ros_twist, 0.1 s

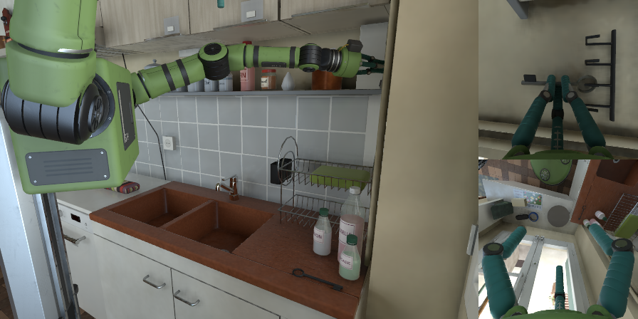R 334 -104 1534, 0 0 -100, 0 100 0, 102. L 848 111 1431, 98 -14 -12, 17 40 90, 12. Camera 233 -656 1376, 21 95 -24, 98 -22 -2

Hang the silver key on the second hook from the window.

right_twist: {linear: {x: 0.000, y: 0.000, z: 0.000}, angular: {x: 0.00, y: 0.00, z: 0.00}}
right_gripper: {position: 0.102}
left_twist: {linear: {x: 0.006, y: -0.010, z: -0.026}, angular: {x: -0.14, y: -0.16, z: -0.01}}
left_gripper: {position: 0.000}
